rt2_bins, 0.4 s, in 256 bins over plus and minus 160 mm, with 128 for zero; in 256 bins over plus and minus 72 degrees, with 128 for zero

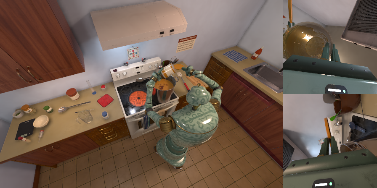R 579 -277 360, 95 19 -26, -26 -5 -97, 8. L 564 12 458, 32 -82 48, 17 55 82, 7. Base. Camera -231 542 1234, 58 -20 -79, -37 -93 -3

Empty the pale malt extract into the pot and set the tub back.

0 128 128 128 128 128 128 255 128 130 129 127 129 128 255 128 128 128
